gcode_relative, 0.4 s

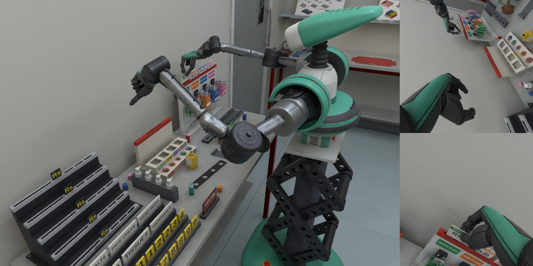R 664 -55 1170, 30 6 -95, 95 1 30, 0, tips 15 38 125, 23 52 126, 6 52 126, -10 42 56, -22 42 51. L 536 452 1250, 64 27 -72, -38 92 1, 24, tips 15 -20 124, 15 -74 126, 6 -43 74, -10 -40 66, -21 -39 59. Base. Camera -173 1158 1675, 46 -73 -51, -86 -52 -3

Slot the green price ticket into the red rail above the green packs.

T1 G91 G1 X5.0 Y0.6 Z-3.6 A-2.0 B-2.3 C1.3 S0.3
T2 G91 G1 X0.0 Y0.0 Z0.0 A0.0 B0.0 C0.0 S24.0
